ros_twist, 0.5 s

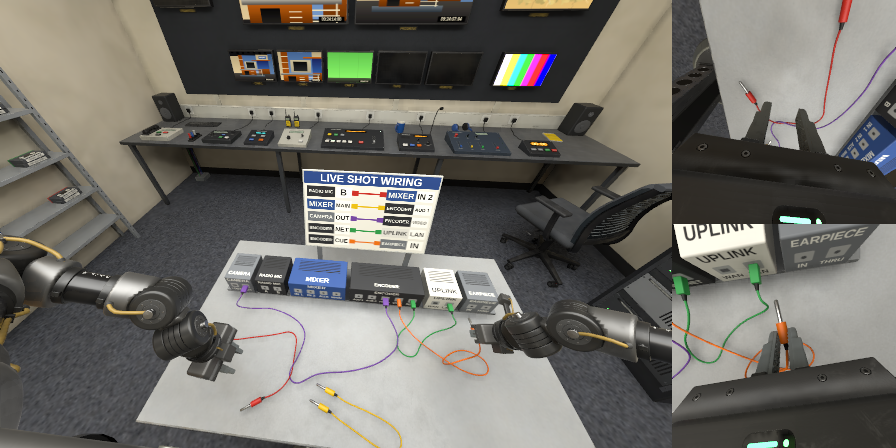R 451 -394 98, 38 4 -93, 10 -100 0, 13. L 306 296 131, 8 -15 -98, 99 -9 10, 35. Base. Camera 132 7 799, 74 7 -67, 9 -100 0

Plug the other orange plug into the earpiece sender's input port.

right_twist: {linear: {x: 0.073, y: -0.055, z: -0.057}, angular: {x: 0.01, y: 0.01, z: -0.14}}
right_gripper: {position: 0.000}
left_twist: {linear: {x: 0.000, y: 0.000, z: 0.000}, angular: {x: 0.00, y: 0.00, z: 0.00}}
left_gripper: {position: 0.035}
cmd_vel: {linear: {x: 0.000, y: 0.000}, angular: {z: 0.000}}
